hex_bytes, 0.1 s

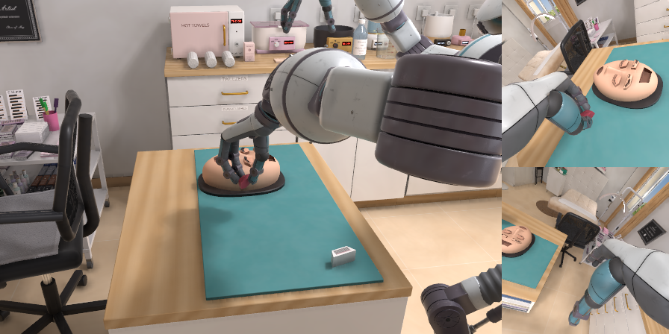R 183 213 1434, 0 100 0, -100 0 1, 119, tips 21 -14 152, 30 130 154, 6 130 155. L -11 460 898, 2 100 1, 87 -1 -49, 15, tips 22 -42 153, 30 -77 154, 6 -77 154. Base. Camera 1371, 0 44 90, 100 0 0

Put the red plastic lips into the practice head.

8008008008008008000008008008008008008008008008008F870C7CB7FF8056B5FFF800800800800800800800800800800800800
